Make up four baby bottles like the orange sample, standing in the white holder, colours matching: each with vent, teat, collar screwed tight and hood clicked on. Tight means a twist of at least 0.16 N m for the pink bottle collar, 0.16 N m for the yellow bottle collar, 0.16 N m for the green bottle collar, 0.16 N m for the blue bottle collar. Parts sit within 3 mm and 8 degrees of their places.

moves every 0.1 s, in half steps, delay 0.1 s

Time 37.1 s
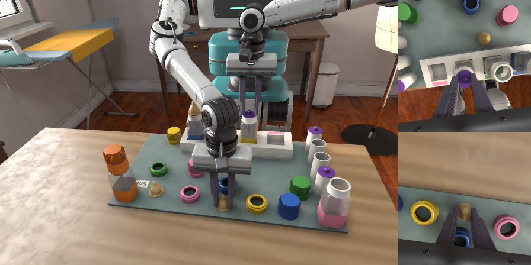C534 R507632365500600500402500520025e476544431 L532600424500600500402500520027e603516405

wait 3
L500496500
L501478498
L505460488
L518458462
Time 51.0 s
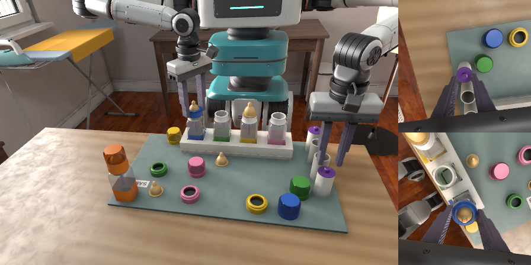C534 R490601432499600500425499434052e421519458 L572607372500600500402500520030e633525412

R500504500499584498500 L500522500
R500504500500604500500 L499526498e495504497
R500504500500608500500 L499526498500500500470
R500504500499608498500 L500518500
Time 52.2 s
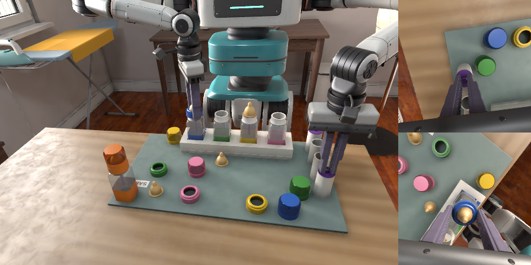C534 R490601432500600500485500599052e421517458 L571614372500600500402500520012e632527412

R499502498500608500500 L500498500
R500502500498608499500e501498502 L500478500
R500502500498606501500 L498454501
R499502498500606500500 L497430505
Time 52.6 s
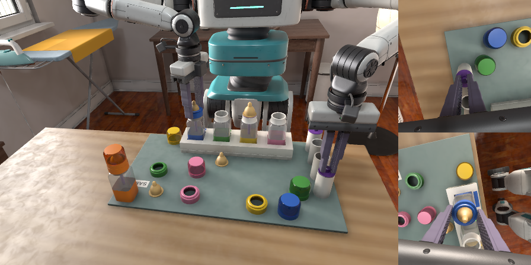C534 R490601432500600500561500579052e422517458 L571612372500600500402500520012e633526412

R499502498500608500500e502494499 L497414511
R500502500498608501500 L492408523
R500502500498606501500 L486412537
R498502499500606500500 L478428554
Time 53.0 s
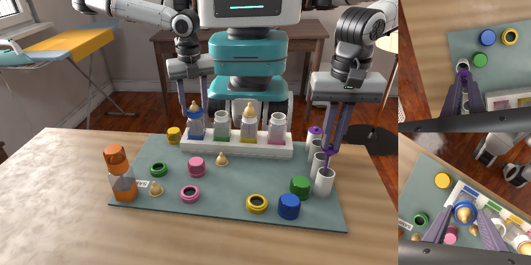C534 R490601432500600500599500511052e422516458 L570594375500600500402500520012e635519414

R498502499500608500500e501494502 L472442568e500464508
R500502500500608500500 L467458580
R500502500500606500500 L465472587
R498502501500606500500 L463484590
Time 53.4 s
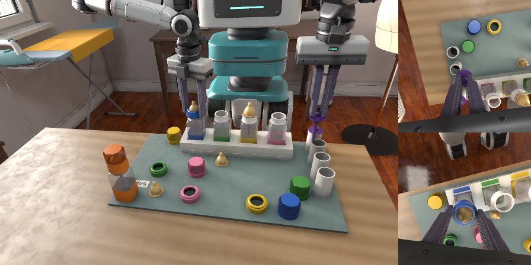C534 R490602432500600500577500436052e422516459 L565581389500600499402500520012e635511416

R498502501500600500500e502494499 L463488590
R500502500500562500500 L464494591
R500502500500522500500 L467500587
L474508568
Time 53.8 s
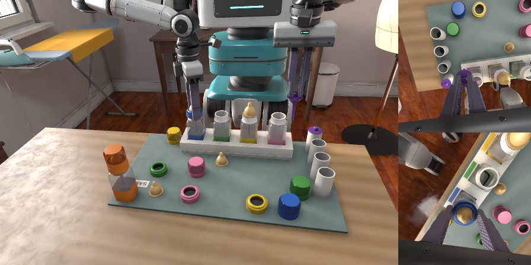C534 R490602432500600500521500402052e422515459 L557578409500600499402500520012e631507415

L482514545e480492495
L490512522
hold
hold
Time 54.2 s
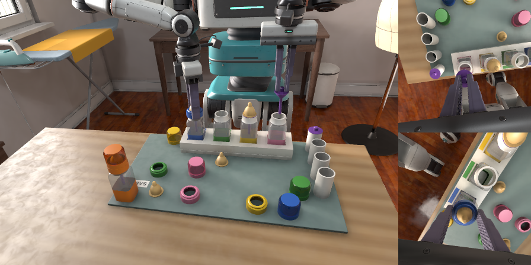C534 R490602432500600500519499402052e422515459 L553580420500600500402500520012e627506413

hold
hold
R500502500500498500513 L500524500
L501550502
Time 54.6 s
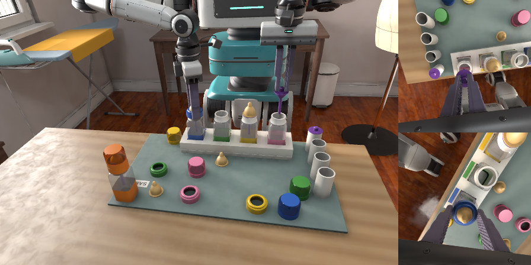C534 R490602432500600499519499402052e422515459 L552580419500600500402500520012e627506413

L501570502
L500576500
L500564500
R500498500500492500500 L500544500
